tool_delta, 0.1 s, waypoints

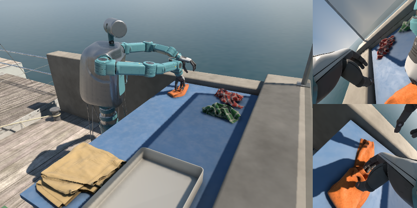R 160 719 1662, -19 96 -21, 67 28 69, 44, tips 15 17 124, 21 76 126, 4 76 125. L 266 600 1770, 35 93 -11, -89 37 28, 42, tips 15 -18 124, 21 -75 125, 4 -75 125. Base. Camera 752, -1 46 89, 100 3 0

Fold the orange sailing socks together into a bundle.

R500505498492500499501t500500500i500500500m500501500 L500500500500500500501t500500500i500500500m500500500 B500500500
